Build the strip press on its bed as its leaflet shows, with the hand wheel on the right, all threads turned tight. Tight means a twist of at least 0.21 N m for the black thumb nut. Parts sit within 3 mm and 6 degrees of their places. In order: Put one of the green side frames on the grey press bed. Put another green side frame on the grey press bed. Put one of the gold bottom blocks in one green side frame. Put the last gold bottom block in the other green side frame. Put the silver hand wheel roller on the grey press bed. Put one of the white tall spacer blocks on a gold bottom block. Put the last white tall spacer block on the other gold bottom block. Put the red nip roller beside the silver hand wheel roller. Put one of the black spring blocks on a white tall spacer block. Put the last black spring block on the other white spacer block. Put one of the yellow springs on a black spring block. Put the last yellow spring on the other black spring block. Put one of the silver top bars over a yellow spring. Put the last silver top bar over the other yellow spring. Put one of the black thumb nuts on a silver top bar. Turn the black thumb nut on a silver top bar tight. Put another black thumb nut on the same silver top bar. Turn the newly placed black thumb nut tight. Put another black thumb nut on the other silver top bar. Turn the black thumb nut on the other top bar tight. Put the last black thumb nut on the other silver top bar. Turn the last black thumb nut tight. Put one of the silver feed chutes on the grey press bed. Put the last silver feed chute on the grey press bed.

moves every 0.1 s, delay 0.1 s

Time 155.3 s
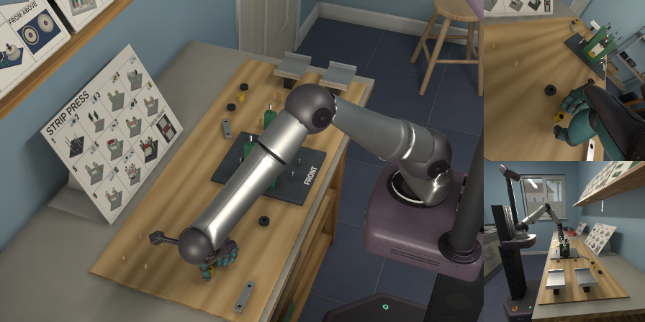C541 R483797502500600500528500596034t515522624i521571625m503572625r488571622l472574610e534690513

Rt500505500i500494500m501494500r500495500l500495500
Rt500502500i500499500m501500500l500494500
Rt501513497i500494498m500497499r500495500l500494500
Rt500503500i500495500m500495500r500495500l500494500
Rt500502501i500497501m500496501r500495500l500495500
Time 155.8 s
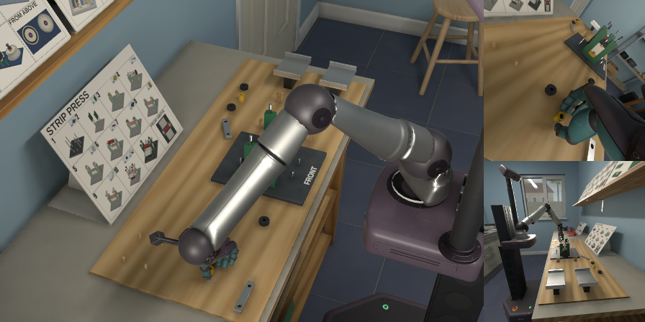C541 R483797502500600500528500596023t516530623i521566624m504569625r488566622l472568610e534690513

Rt499499502i500498501m500496501
Rt500502501i500497500m500496500
Rt500507498i500495499m500497499
Rt502518494i500489497m500494498
Rt500503499i500499500m500499500r500495500l500496500
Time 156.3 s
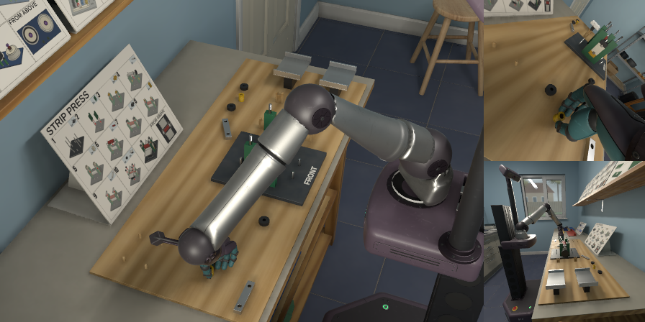C541 R483797502500600500528500596012t515534623i521561625m504561625r488562622l472564610e534690513

Rt500504499i500496499m500499500l500495500
Rt501505499i499494498
hold
Rt501505499m500499500
Rt501504499i500496499
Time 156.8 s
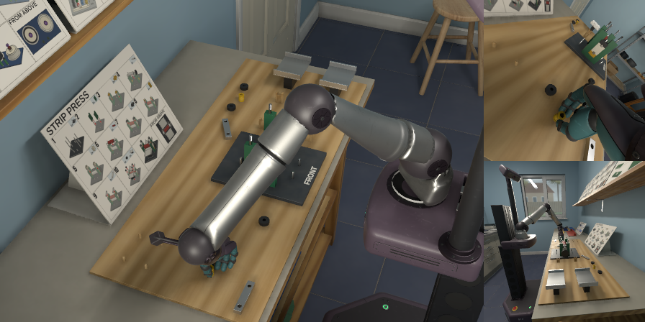C541 R483797502500600500528500596012t515534624i521562625m504560625r488557622l472559610e534690513

Rt501503499i500497499
Rt501502500m500501500
Rt501501500i500498499
R501497501t501500500
R502488502t500501500i500499500
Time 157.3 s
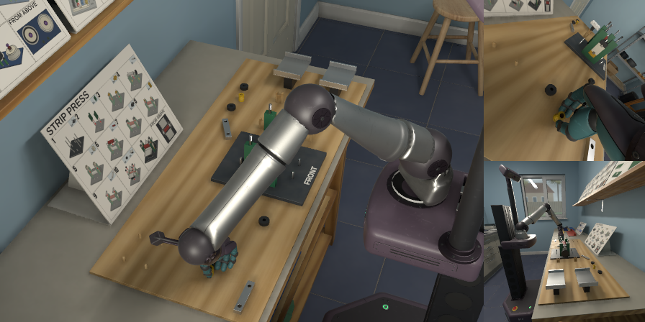C541 R483797502500600500528500596013t515533624i521562625m504560625r488557622l472559610e534690513

R504477506i500498500l500499500
R509469520501500500500t500503499
R516466536501499500500
R521466550502499500500r500499500
R524467555501498500500t500501500e529462530
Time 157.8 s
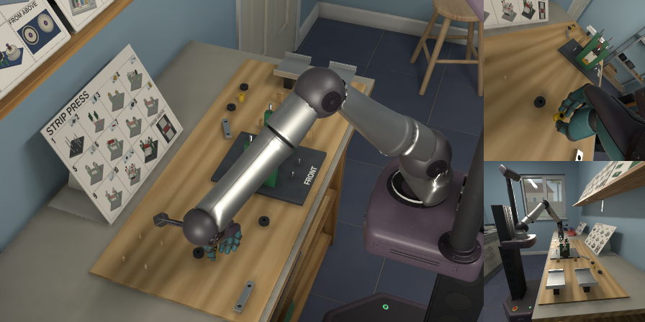C541 R486787509500600501528499596013t515533624i521562625m504561625r488557622l472558610e539682516

R525468557502498500500e531465530
R525468558i500497499
R525468558502498500500i500498499
R525468558
R525468558502498500500
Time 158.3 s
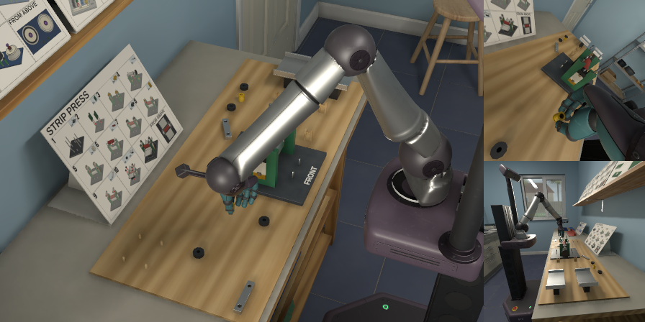C541 R497772537499600503525497597014t515532624i521561625m504561625r488556622l472558610e557664531

R525468557i500499500
R525468557502498500500
R525469557
R525469558502499500500
R524470557502499500500
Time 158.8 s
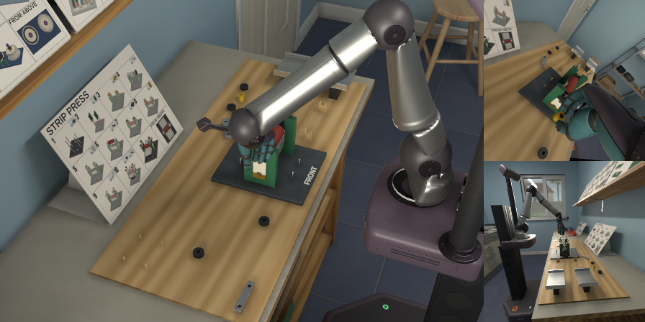C541 R507759561499600505522496597014t515532624i521562625m504561625r488556622l472558610e575655537

R522477551502498500500t500501500
R519489543
R513508528
R507523514
R502531504
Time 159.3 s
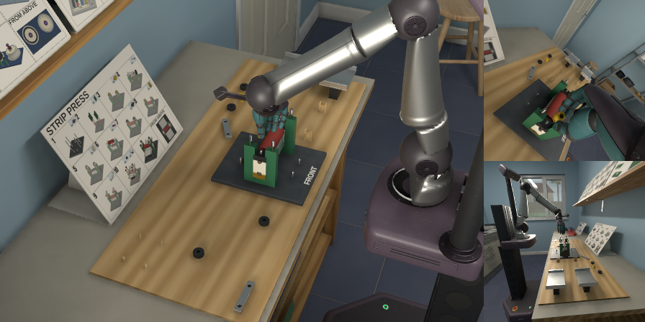C541 R514755578499600506520494598014t515532624i521562625m504561625r488556622l472558610e583653539

R501528500i500499500
R501518499
R502508500
Rt500501500
hold
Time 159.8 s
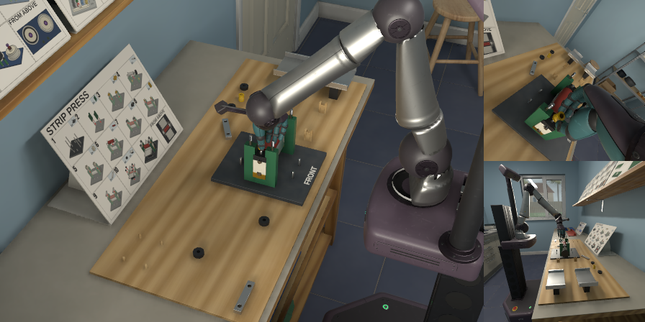C541 R514764578499600507520494598014t515532625i521562626m504561625r488556622l472558610e577655539

hold
R501501501498500499500
R500503501497500499500
R500504501496500499500
R501505501497499499500
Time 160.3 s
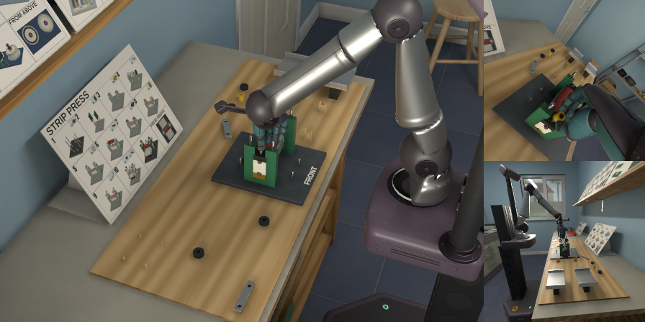C541 R514765578500600504520496598014t515532625i521562626m504561625r488556622l472558610e576655540

R502506501
R502507500
R501507500
R501507500
hold
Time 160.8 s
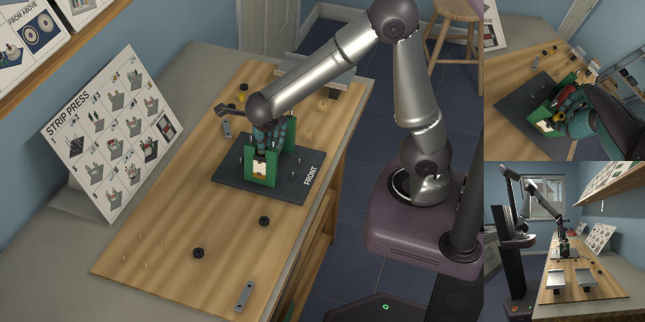C541 R514768578501600502520498598014t515532625i521562626m504561625r488556622l472558610e574656540

hold
hold
hold
Ri500499500
Rt501500500i500499500
Rt500498500i500502500m500502500r500502500l500502500
